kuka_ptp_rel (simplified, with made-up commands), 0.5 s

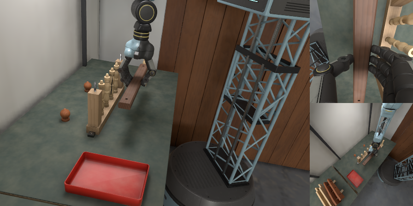R joints -9 58 -1 120 6 2 25, 564 70 165, 0 -1 -100, 93 -37 1, 38, tips 0 -31 175, 30 30 178, 0 30 178, -30 30 178. Torso joints 810. Camera 772 954 571, -28 -83 -49, -96 25 13

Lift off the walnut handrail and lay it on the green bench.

PTP_REL {A1 0.59, A2 13.98, A3 0.65, A4 -8.65, A5 0.18, A6 -5.33, A7 -0.46}
GRIP(23.0)
